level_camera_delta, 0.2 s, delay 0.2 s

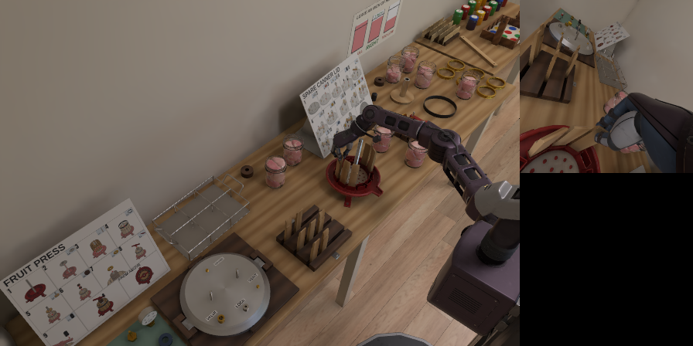R 297 1151 1138, -2 100 -1, -98 -2 -19, 3, tips 13 28 105, 20 44 106, 5 45 105, -8 34 52, -18 34 46. Base. Camera 1331, 0 74 68, 100 0 0

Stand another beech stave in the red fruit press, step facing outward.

R502508501499500502497t501507498i499497499m500497499r500500500l500500500 B500500500
